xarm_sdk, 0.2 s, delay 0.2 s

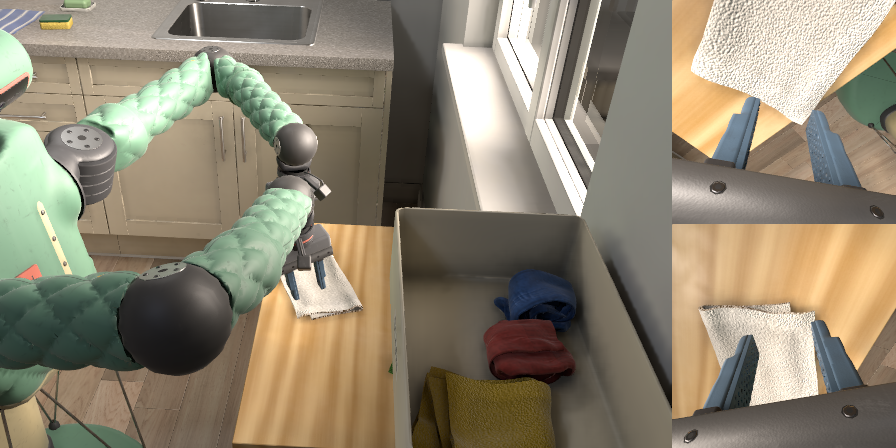R 562 227 84, 13 11 -99, -73 -66 -17, 45. L 452 425 64, -5 -5 -100, -61 -79 7, 40. Camera 897 -750 933, -23 79 -56, 96 29 3
right.set_servo_cartesian([562.0, 226.9, 83.5, -170.2, -0.3, -47.9])
right.set_gripper_position(344)
left.set_servo_cartesian([452.0, 424.6, 64.2, 175.8, 0.6, -37.7])
left.set_gripper_position(306)

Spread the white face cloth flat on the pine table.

right.set_servo_cartesian([545.9, 236.3, 57.9, -173.6, 0.2, -52.6])
right.set_gripper_position(262)
left.set_servo_cartesian([454.9, 426.0, 63.9, 176.5, 0.3, -25.0])
